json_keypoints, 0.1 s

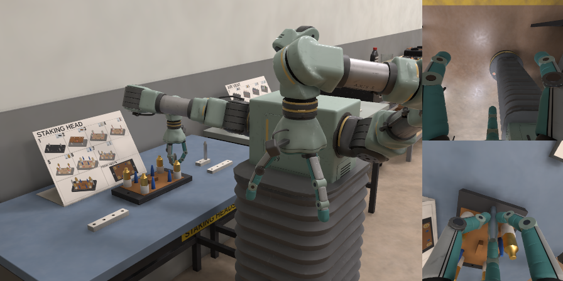R -84 -642 75, 1 -2 -100, 20 98 -2, 10, tips 0 -13 146, 12 7 146, -11 7 146. L 486 229 366, 0 0 -100, 51 -86 0, 142, tips 0 82 147, 71 -41 147, -71 -41 147. Base. Camera 1139 570 698, -74 -61 -30, -63 77 -2
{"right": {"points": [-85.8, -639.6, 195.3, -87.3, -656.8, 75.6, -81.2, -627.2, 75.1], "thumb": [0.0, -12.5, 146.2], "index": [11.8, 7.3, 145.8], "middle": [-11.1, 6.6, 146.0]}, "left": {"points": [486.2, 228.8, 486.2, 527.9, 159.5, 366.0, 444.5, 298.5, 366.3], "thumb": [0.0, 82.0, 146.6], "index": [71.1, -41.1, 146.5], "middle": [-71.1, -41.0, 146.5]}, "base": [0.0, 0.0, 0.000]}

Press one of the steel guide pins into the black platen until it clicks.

{"right": {"points": [-86.1, -639.4, 196.5, -88.1, -658.1, 76.8, -81.3, -625.6, 76.2], "thumb": [0.0, -14.5, 146.2], "index": [13.8, 8.3, 145.8], "middle": [-13.1, 7.6, 146.0]}, "left": {"points": [486.1, 229.1, 485.9, 527.8, 159.6, 366.0, 444.5, 298.6, 365.9]}, "base": [0.2, 0.0, 0.000]}
